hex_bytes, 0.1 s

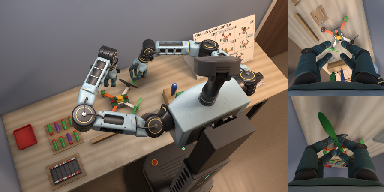R -9 1355 864, -31 93 -21, 66 4 -75, 8, tips 19 -13 130, 19 11 130, -19 5 131, -19 -6 130. L -128 1207 741, 0 100 0, 7 0 100, 22, tips 19 19 131, 19 -19 131, -19 -18 131, -19 19 131. Base. Camera 1477, 3 88 48, 100 -3 0

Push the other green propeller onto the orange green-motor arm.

800800800800800800FFF800800800800800800800800800800800800800800800800800800CCD80080080080080080080080080080080080082B9567FD
